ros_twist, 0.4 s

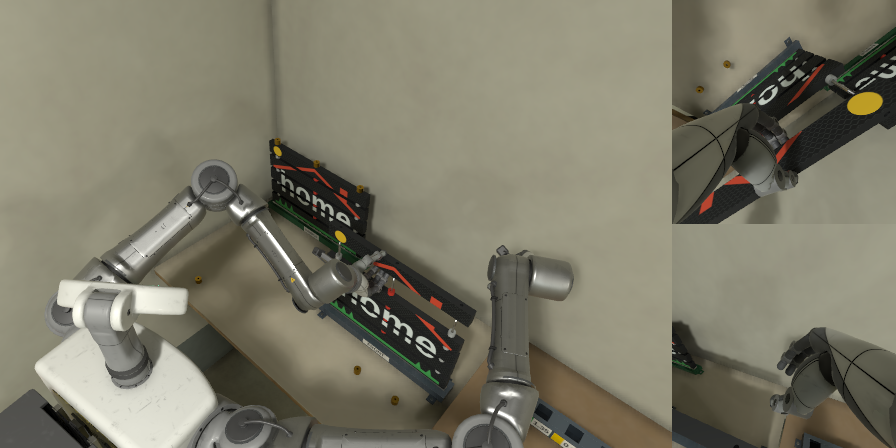R 716 -446 431, 6 45 -89, 99 -14 0, 39, tips 14 23 134, 25 79 135, 7 79 135, -11 43 71. L 664 -166 352, 99 -15 0, 0 0 100, 40, tips 14 -22 134, 25 -78 135, 6 -79 135, -11 -79 131. Base. Camera -131 -519 1270, 62 39 -68, 56 -83 4

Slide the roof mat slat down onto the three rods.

right_twist: {linear: {x: 0.000, y: 0.000, z: 0.000}, angular: {x: 0.00, y: 0.00, z: 0.00}}
right_gripper: {position: 0.040}
right_thumb: {thumb_x: 0.000, thumb_y: 0.000, thumb_z: 0.000}
right_index: {index_x: 0.000, index_y: 0.000, index_z: 0.000}
right_middle: {middle_x: 0.000, middle_y: 0.000, middle_z: 0.000}
right_ring: {ring_x: 0.000, ring_y: 0.000, ring_z: 0.000}
left_twist: {linear: {x: 0.000, y: 0.000, z: -0.019}, angular: {x: 0.00, y: 0.00, z: 0.00}}
left_gripper: {position: 0.025}
left_thumb: {thumb_x: 0.000, thumb_y: 0.000, thumb_z: 0.000}
left_index: {index_x: 0.000, index_y: 0.000, index_z: 0.000}
left_middle: {middle_x: 0.000, middle_y: 0.000, middle_z: 0.000}
left_ring: {ring_x: 0.000, ring_y: 0.000, ring_z: 0.000}
cmd_vel: {linear: {x: 0.000, y: 0.000}, angular: {z: 0.000}}
